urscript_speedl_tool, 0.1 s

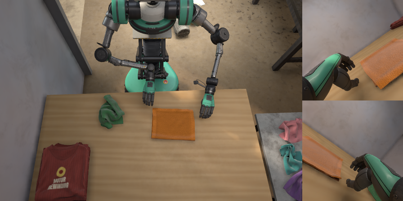R 2 1306 558, -4 78 -62, -5 -62 -78, 36, tips 15 21 124, 21 72 125, 4 72 125, -13 73 121, -28 75 109. L 326 1317 479, -21 78 -58, 14 62 77, 36, tips 15 -22 124, 21 -73 125, 4 -72 125, -13 -73 122, -28 -75 109. Base. Camera 2176, 0 92 40, 100 0 0

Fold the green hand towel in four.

speedl(in_tool([-0.015, 0.002, -0.029, -0.04, 0.11, -0.13]), a=5) # right
rq_move(158) # right
set_thumb([0.000, 0.000, 0.000]) # right
set_index([0.000, 0.000, 0.000]) # right
set_middle([0.000, 0.000, 0.000]) # right
set_ring([0.000, 0.000, 0.000]) # right
set_little([0.000, 0.000, 0.000]) # right
speedl(in_tool([0.003, -0.015, -0.025, -0.01, 0.02, -0.13]), a=5) # left
rq_move(157) # left
set_thumb([-0.002, 0.017, 0.000]) # left
set_index([0.000, 0.000, 0.000]) # left
set_middle([0.000, -0.010, 0.000]) # left
set_ring([0.000, -0.010, 0.000]) # left
set_little([-0.001, -0.017, 0.000]) # left
set_base([0.000, 0.000, 0.00])
